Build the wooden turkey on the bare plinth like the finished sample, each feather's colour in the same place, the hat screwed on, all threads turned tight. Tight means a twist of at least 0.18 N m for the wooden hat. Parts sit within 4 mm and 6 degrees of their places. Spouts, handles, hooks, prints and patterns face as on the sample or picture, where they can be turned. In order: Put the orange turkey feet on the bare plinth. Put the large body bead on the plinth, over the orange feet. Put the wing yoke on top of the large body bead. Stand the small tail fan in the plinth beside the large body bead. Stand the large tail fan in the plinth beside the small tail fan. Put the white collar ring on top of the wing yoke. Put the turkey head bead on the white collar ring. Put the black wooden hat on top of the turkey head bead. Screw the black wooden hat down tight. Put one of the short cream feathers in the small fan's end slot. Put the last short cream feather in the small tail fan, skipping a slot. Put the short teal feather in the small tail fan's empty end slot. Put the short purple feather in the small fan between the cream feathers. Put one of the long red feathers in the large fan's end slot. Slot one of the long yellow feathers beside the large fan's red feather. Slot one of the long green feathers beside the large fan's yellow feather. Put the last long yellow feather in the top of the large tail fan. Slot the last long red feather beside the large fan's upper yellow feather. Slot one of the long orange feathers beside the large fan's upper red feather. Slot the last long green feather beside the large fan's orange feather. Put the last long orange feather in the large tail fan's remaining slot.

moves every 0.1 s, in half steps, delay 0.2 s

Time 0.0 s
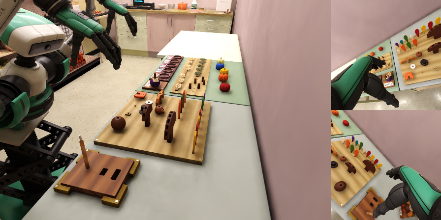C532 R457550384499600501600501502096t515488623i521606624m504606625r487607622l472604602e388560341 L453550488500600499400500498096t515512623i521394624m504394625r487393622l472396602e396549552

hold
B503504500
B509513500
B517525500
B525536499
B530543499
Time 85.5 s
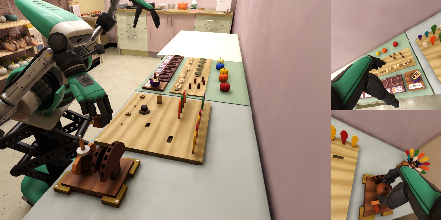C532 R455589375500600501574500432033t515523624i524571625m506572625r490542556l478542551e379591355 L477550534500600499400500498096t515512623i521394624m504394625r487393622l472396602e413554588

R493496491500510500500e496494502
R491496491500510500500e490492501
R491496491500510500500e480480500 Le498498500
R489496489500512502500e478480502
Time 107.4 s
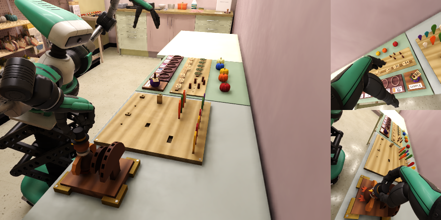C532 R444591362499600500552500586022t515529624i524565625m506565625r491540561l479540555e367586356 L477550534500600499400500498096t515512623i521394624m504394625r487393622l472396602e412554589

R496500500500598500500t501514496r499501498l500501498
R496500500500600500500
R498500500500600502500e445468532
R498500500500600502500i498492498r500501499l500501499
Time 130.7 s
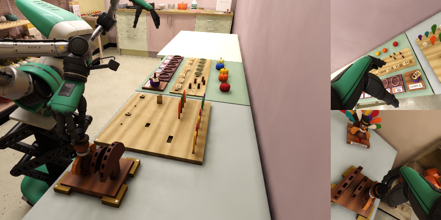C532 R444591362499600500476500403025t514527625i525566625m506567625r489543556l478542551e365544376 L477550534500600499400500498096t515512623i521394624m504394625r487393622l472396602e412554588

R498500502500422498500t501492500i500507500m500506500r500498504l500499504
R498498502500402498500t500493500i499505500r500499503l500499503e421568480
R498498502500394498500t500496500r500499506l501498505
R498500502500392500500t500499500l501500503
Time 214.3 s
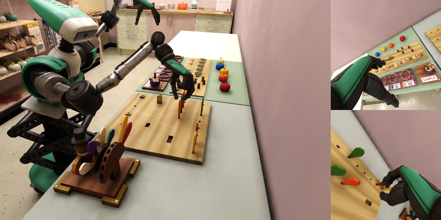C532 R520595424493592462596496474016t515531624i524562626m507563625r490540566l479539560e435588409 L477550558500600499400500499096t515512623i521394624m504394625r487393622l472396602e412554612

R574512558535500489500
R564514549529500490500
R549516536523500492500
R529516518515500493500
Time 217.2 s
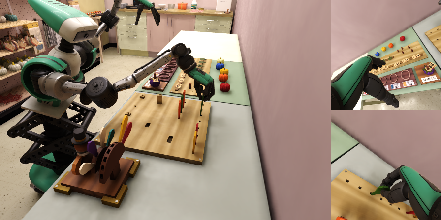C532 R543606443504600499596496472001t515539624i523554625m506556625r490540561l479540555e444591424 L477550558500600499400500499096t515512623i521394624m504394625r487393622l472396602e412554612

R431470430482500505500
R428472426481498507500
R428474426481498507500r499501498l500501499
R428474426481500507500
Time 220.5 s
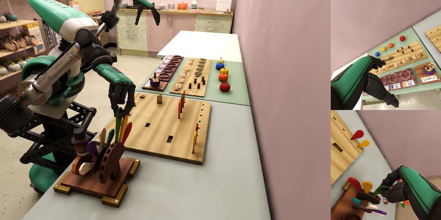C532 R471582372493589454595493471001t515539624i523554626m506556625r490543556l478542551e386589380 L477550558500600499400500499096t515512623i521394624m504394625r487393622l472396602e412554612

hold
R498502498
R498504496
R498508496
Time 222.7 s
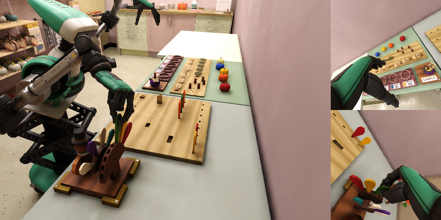C532 R471587371493589455595492470003t514538624i524554626m506556625r490543556l478542551e382589379 L477550558500600499400500499096t515512623i521394624m504394625r487393622l472396602e412554612

R500498500t500495500i500506500m500505500r500499501l500499501
R502492504t501495500m500503500r500499502
R503484508t501497500i500504500m500502500r500498506l501498505
R505470514r500499504l501499504
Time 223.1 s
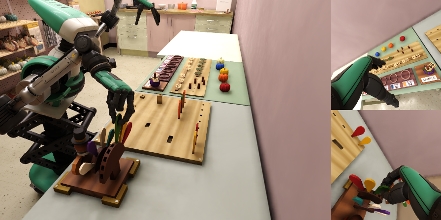C532 R471587370493589455595493470009t514535624i523558626m506560625r490543556l478542551e382589379 L477550558500600499400500499096t515512623i521394624m504394625r487393622l472396602e412554612

R512460521502500500500t500499500i501501500m500501500r500499507l501498504
R536454523t500499500m500501500r500499505l501499503
R561458521504498500500r500499503e589490521
R583478519504496500500r500500502l500500502e584486527
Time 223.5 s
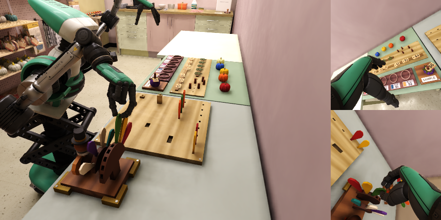C532 R472581373493589456595492470015t515532624i523562626m506562625r490541562l479539556e389589380 L477550558500600499400500499096t515512623i521394624m504394625r487393622l472396602e412554612

R595498516504496500500
R599526514504496500500l500500501
R597546514504496498500l500500501
R595558514506496498500
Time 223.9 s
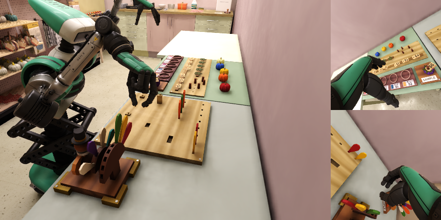C532 R488576377493591459596494472016t515531624i524562626m506563625r490540566l479539558e407587386 L477550558500600499400500499096t515512623i521394624m504394625r487393622l472396602e412555612

R595560514506496498500
R597560514504496500500
R595560514504496500500
R583556511504496498500
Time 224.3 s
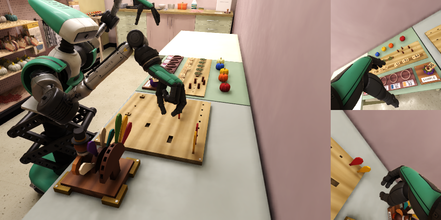C532 R509587381494593463597496474016t515531624i524562626m506563625r490540566l478539559e419589393 L477550558500600499400500499096t515512623i521394624m504394625r487393622l472396602e412555612

R566550507504496498500
R538538503
R514526501
hold
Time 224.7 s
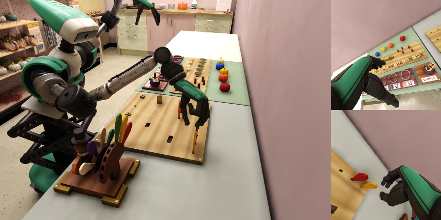C532 R526599383494594466597498477016t515531624i524562626m506563625r490540566l478539559e430590403 L477550558500600499400500499096t515512623i521394624m504394625r487393622l472396602e412555612

R498504498500500498500
hold
R500500500
R500502500
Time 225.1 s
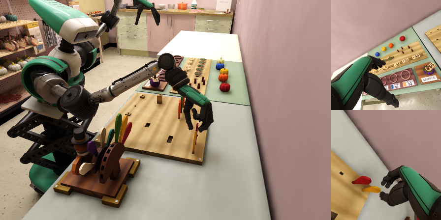C532 R528602383495594466597497477016t515531624i524562626m506563625r490540566l478539559e431591403 L477550558500600499400500499096t515512623i521394624m504394625r487393622l472396602e412555612

R500512500
R500524500
R500534500e487510489
R498536500t500502500i500497500m500497500
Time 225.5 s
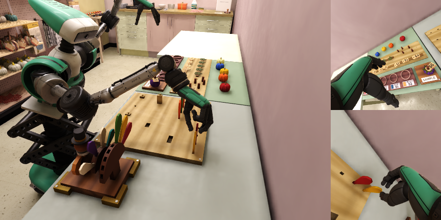C532 R528604383495594466597497477016t515531624i524562626m506563625r490540566l478539559e430592403 L477550558500600499400500499096t515512623i521394624m504394625r487393622l472396602e412555612

R498526498t500504500i500494500m500495500
R500516500m500495500
R500504500t500504500i500494500m500495500
Rt500504500i500494500m500495500
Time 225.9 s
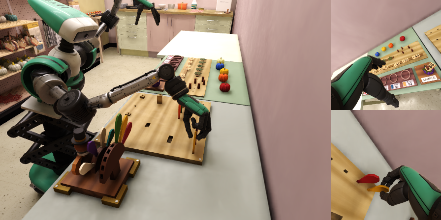C532 R528611383495594466597497477010t515534624i524559626m506559625r490540566l478539559e428594401 L477550558500600499400500499096t515512623i521394624m504394625r487393622l472396602e412554612

R498500500i500494500m500495500
Rt500499500i499498499m500495500
Rt501506498i498496498m500498498r500500499
R500500500t502514495i498495497m500497497r500500497l501501498
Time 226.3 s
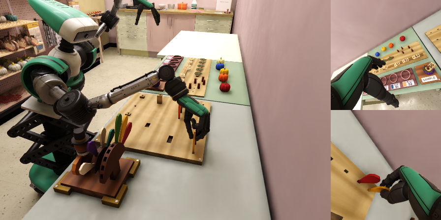C532 R528611383495594466597497477003t515535625i525553626m506554626r490540566l478539559e428594400 L477550558500600499400500499096t515512623i521394624m504394625r487393622l472396602e412554612

R500494500t502519493i498493497m499495496
R500484500t502517494r500500497l501501497
R496470500t502515495i498492497m499493497r500500497
R490458495r500500497l500500498
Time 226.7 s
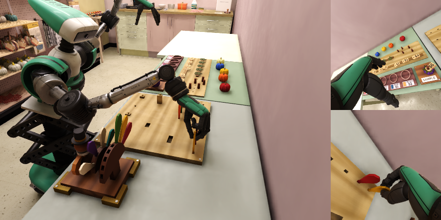C532 R528610383495594466597497477001t515537624i523553625m506554625r490541564l479539557e428594401 L477550558500600499400500499096t515512623i521394624m504394625r487393622l472396602e412554612

R471452482502500498500r500500497l500500498
R450450468506500498500
R429452454506500498500r500501497l500501498
R420454447508500499500
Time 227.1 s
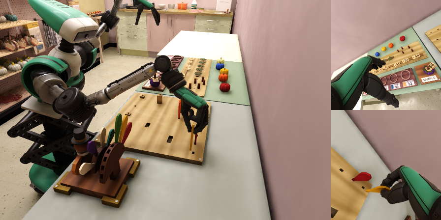C532 R524602381496594467597496477001t515538624i523553626m506554625r490540560l479540555e428592400 L477550558500600499400500499096t515512623i521394624m504394625r487393622l472396602e412554612

R416456445508500499500r500501497l500501498
R416456445508500499500
R416456445508502499500
R416456445508502497500r499501499l500501499
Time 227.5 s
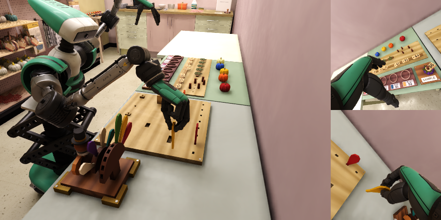C532 R508592370497596472597496477001t515538624i523553626m506554625r490541557l478541552e416591391 L477550558500600499400500499096t515512623i521394624m504394625r487393622l472396602e412554612

R416456445508500497500
R416454445508500499500
R416456445510500499500
R418458447508500499500
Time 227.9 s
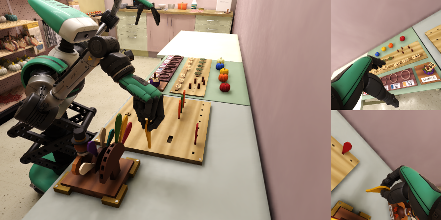C532 R490582359499598478597495476001t515538624i523553626m506554625r490542556l478542551e405589385 L477550558500600499400500499096t515512623i521394624m504394625r487393622l472396602e412554612

R415466455508502499500
R416478467508502499500
R435494483
R458508495502500500500
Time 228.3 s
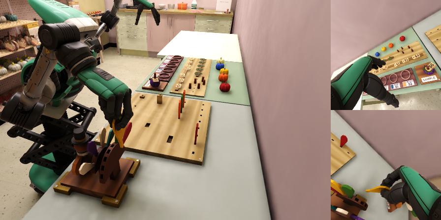C532 R472575348501599484597495475001t515538624i523553626m506554625r490542556l478542551e396587382 L477550558500600499400500499096t515512623i521394624m504394625r487393622l472396602e412554612

R482516501502500500500
R496516502
hold
R500502502
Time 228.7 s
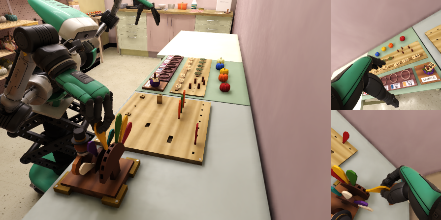C532 R465576347501599486597495475001t515538624i523553626m506554625r490542556l478542551e386588380 L477550558500600499400500499096t515512623i521394624m504394625r487393622l472396602e412554612

Rt501515495i499492497r500501500
hold
R500500500
R502502500502502500500
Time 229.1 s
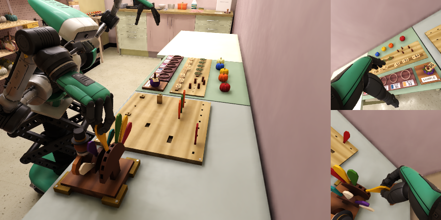C532 R465577347501599486597495475001t514538624i524553625m506554625r490543556l478542551e385588380 L477550558500600499400500499096t515512623i521394624m504394625r487393622l472396602e412554612

R502506502502506500500
R502508502
R500506502502502500500
R500504502502502500500
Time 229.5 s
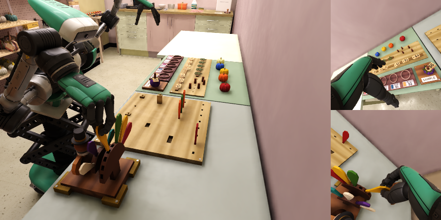C532 R465578348501599487596496472001t514538624i524553625m506554625r490543556l478542551e385588380 L477550558500600499400500499096t515512623i521394624m504394625r487393622l472396602e412554612

R498504502
hold
hold
hold
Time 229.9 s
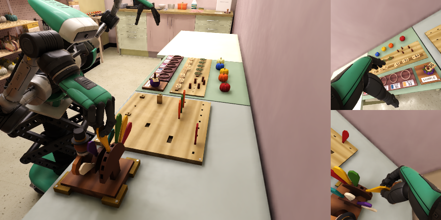C532 R465579348500599488596496471001t514538624i524553625m506554625r490543556l478542551e384588380 L477550558500600499400500499096t515512623i521394624m504394625r487393622l472396602e412554612

R500502500
R500504500
R502508502
R502512502
R502516502
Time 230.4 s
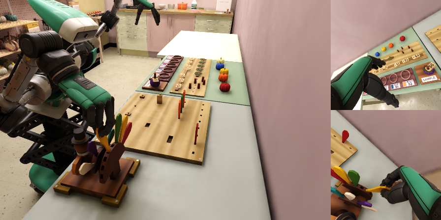C532 R465579348501599488596496471001t514538624i524553625m506554625r490543556l478542551e383588380 L477550558500600499400500499096t515512623i521394624m504394625r487393622l472396602e412554612

R502516502500500502500
R502516502
R502514502
R500514502
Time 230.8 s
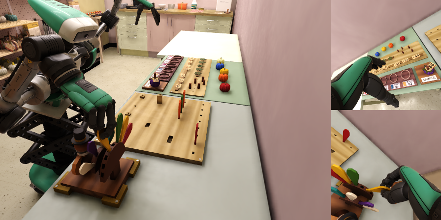C532 R465581349500599487596496471001t514538624i524553625m506554625r490543556l478542551e381588379 L477550558500600499400500499096t515512623i521394624m504394625r487393622l472396602e412554612

R500514502
R502514502
hold
hold
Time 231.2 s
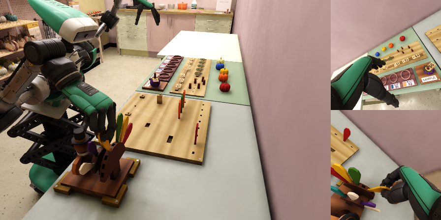C532 R465583349500599487596496471001t514538624i524553625m506554625r490543556l478542551e379588379 L477550558500600499400500499096t515512623i521394624m504394625r487393622l472396602e412554612

hold
R502504502498500502500
R502502504494502504500
R503502508492502503500
R503500510490502503500t502511496i498494498m500494497
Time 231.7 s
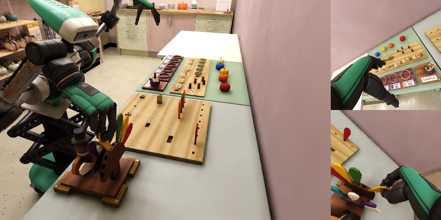C532 R465584350500599486596496471001t514538624i524553625m506554625r490543556l478542551e379588379 L477550558500600499400500499096t515512623i521394624m504394625r487393622l472396602e412554612

R503498508492502503500t501504499i499498499m500498499
R502500504496502504500t500499500i500501500m500501500
Rt500499500i500501500
R500500500t500498500i500502500m500502500
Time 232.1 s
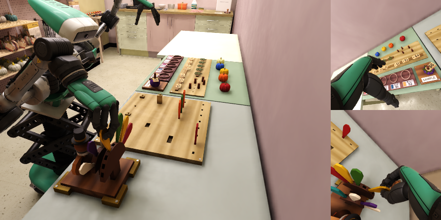C532 R466583351497598480595496470002t514537624i524554626m506555625r490543556l478542551e379588379 L477550558500600499400500499096t515512623i521394624m504394625r487393622l472396602e412554612

R500498500t500498500i500502500m500503500
R500496500t500495500i500507500m500506500r500499501l500499501
R498492498t501496500r500500503l500500503
R498484498t501498500r500498506l500499504
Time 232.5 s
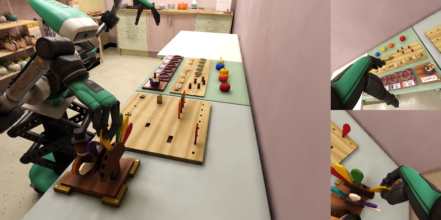C532 R466583351497598480595497470007t514534624i524556626m506558625r490543556l478542551e380588379 L477550558500600499400500499096t515512623i521394624m504394625r487393622l472396602e412554612

R500468496r500499503
R506454494498500500500i500502500m500501500r500497504l501497504
R526450500t500499500i500501500r500498503l501498503e571494510
R549456510496498500500r500499503l501499503e581484519 Le498496500
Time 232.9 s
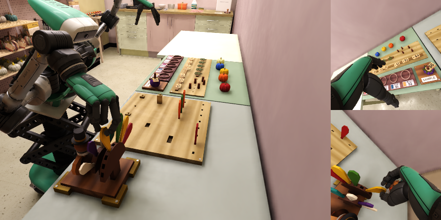C532 R466578350497598480595497469015t515531624i524562626m506562625r490541561l478541555e384588380 L477550558500600499400500499096t515512623i521394624m504394625r487393622l472396602e412554612

R570478530494498502500r500500502e573486520
R583508547494498504500l500500502
R586526559494498502500r500501502
R583538563494496500500
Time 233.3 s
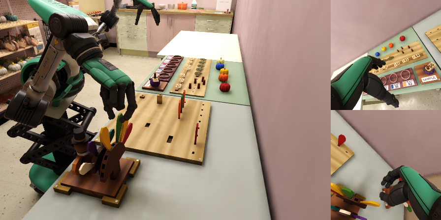C532 R477572354496597477595497471017t515531624i524563626m506562625r490540565l479539559e399586383 L477550558500600499400500499096t515512623i521394624m504394625r487393622l472396602e412554612

R581542565494496500500
R581542565496498502500
R583542567496498502500
R583542565494496502500
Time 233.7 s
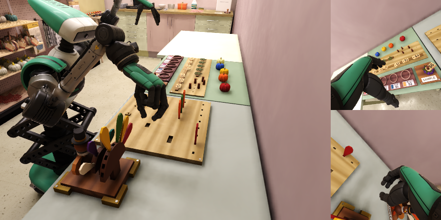C532 R495580367496596473596497473017t515531624i524563626m506562625r490540566l478539560e409588387 L477550558500600499400500499096t515512623i521394624m504394625r487393622l472396602e412554612

R581542565494496500500
R581542565496498500500e549502538
R581542565496498500500
R579540563494496500500
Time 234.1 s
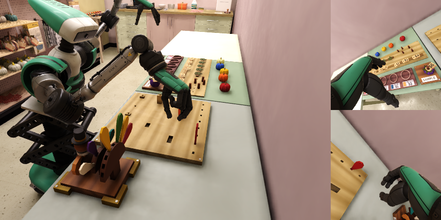C532 R513590381495595470597497475017t515531624i524563626m506562625r490540566l478539560e421590394 L477550558500600499400500499096t515512623i521394624m504394625r487393622l472396602e412554612

R570540556494496502500
R555536543
R530528524
R511520509
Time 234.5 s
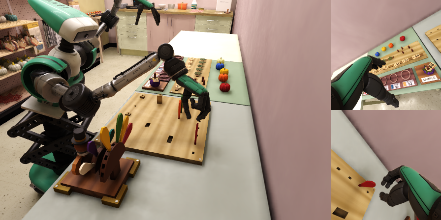C532 R529599394494594467597498477017t515531624i524563626m506562625r490540566l478539560e432590405 L477550558500600499400500499096t515512623i521394624m504394625r487393622l472396602e412554612

R500510500
R498502500
hold
hold
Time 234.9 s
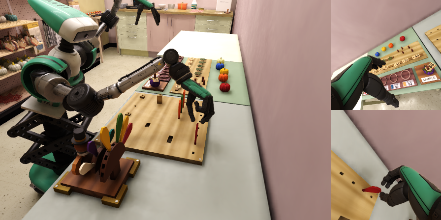C532 R531602396495594466597497477017t515531624i524563626m506562625r490540566l478539560e434591408 L477550558500600499400500499096t515512623i521394624m504394625r487393622l472396602e412554612

R500514500498500500500
R500528500
R500536498
R498534498t500502500i500496500m500497500
R498524500t500504500i500494500m500495500
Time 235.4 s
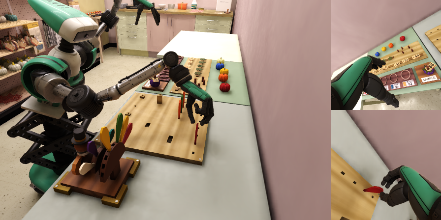C532 R531605396495594466597497477017t515531624i524563626m506562625r490540566l478539560e434593407 L477550558500600499400500499096t515512623i521394624m504394625r487393622l472396602e412554612

R500512502t500504500i500494500m500495500
R500504500500498498500t500504500i500494500m500495500
Rt500504500i500494500m500495500
R498500500500500500500t500504500i500494499m500495500
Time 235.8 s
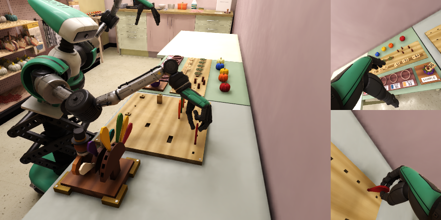C532 R531611396495594466597497477009t515534624i524558626m506558625r490540566l478539560e433596405 L477550558500600499400500499096t515512623i521394624m504394625r487393622l472396602e412554612

Rt501500500i499497499
Rt501506498i498496498m500498498r500500499l501500499
R500498500t502513495i498495498m500496497r500500497l501500497
R500490500t502518493i498493497m499495496
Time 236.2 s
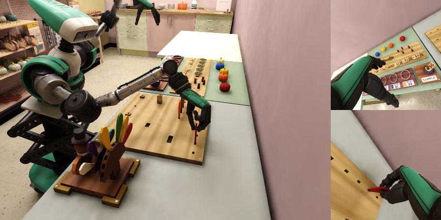C532 R531611396496594465597496478003t515535625i524553626m506554626r490540566l478539560e432596405 L477550558500600499400500499096t515512623i521394624m504394625r487393622l472396602e412554612

R498478498t502516494m499494497r500500497
R494466494i498491497m499493497r500500497l501501497
R485458487502500500500
R464458469504500500500r500500497
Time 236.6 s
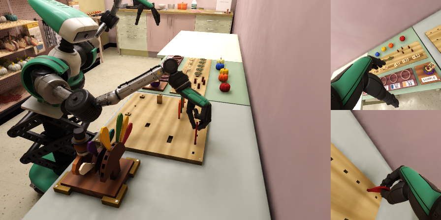C532 R531609396496594466597497478001t515537624i524553626m506554625r490540563l479539557e433595405 L477550558500600499400500499096t515512623i521394624m504394625r487393622l472396602e412554612

R444460447504500498500r500500497l500500498
R429466432506500496500e442494443
R422468426510500497500t501515495r500501497l500500498
R420468425512500499500
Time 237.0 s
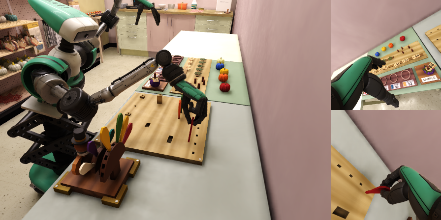C532 R525601389496594467597496478001t515537624i524553626m506554625r490540560l479540554e428593401 L477550558500600499400500499096t515512623i521394624m504394625r487393622l472396602e412554612

R422470426512502499500
R422472426512502497500r500501499l500501499
R422470426514500497500
R420468423516500497500
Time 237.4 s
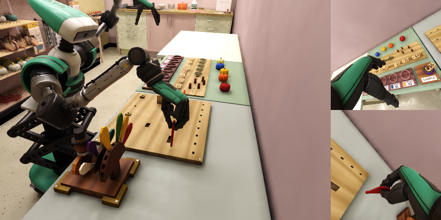C532 R508594374498597475597496477001t514537624i524552626m506554625r490541557l479540552e415592390 L477550558500600499400500499096t515512623i521394624m504394625r487393622l472396602e412554612

R420470423518500495500r499501499l500501499
R422470426518502495500
R422470426520502496500
R422470424521502494500
